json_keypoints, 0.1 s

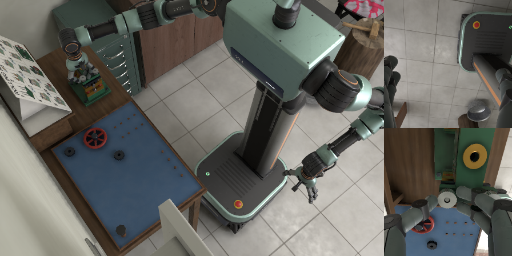R 458 -601 980, 0 0 -100, -100 -2 0, 24, tips 0 -22 145, 12 19 146, -12 19 146. L 92 310 836, 0 0 -100, 0 -100 0, 126, tips 0 75 145, 12 -74 147, -12 -74 147. Base. Camera 825 413 2446, -33 -32 -89, -73 68 2
{"right": {"points": [457.6, -601.7, 1099.7, 479.7, -601.0, 979.8, 435.7, -601.7, 979.7], "thumb": [0.0, -22.2, 145.1], "index": [11.5, 18.8, 145.8], "middle": [-11.5, 19.0, 145.8]}, "left": {"points": [92.7, 309.8, 955.5, 92.4, 236.8, 835.5, 92.5, 382.9, 835.6], "thumb": [0.0, 75.1, 145.4], "index": [11.5, -74.1, 146.5], "middle": [-11.5, -74.1, 146.5]}, "base": [0.0, 0.0, 0.000]}

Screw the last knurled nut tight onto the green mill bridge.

{"right": {"points": [459.1, -601.8, 1099.5, 480.8, -597.5, 979.5, 437.3, -605.2, 979.5], "thumb": [0.0, -22.5, 144.3], "index": [11.5, 18.7, 145.9], "middle": [-11.5, 19.7, 145.8]}, "left": {"points": [92.7, 309.7, 955.6, 92.5, 236.7, 835.6, 92.5, 382.8, 835.7]}, "base": [0.1, 0.0, 0.000]}
